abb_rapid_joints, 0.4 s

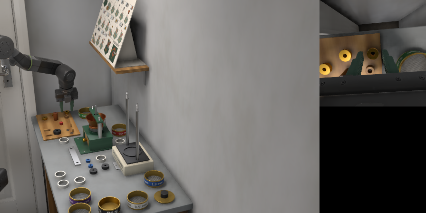R joints 25 40 73 15 61 -65, 576 -254 40, 21 14 -97, 56 -83 0, 40. Torso joints 273. Base. Camera -1303 -1129 989, 89 18 -42, 21 -98 2
MoveAbsJ [24.8,39.8,72.6,14.6,60.6,-65.2], vmax, fine, tool0;
g_MoveTo 39.8;
Set_torso [273.1];
Set_base [0.0,0.0,0.0];

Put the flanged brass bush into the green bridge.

MoveAbsJ [24.8,40.4,73.2,14.8,59.4,-65.5], vmax, fine, tool0;
Set_base [0.2,0.1,0.0];
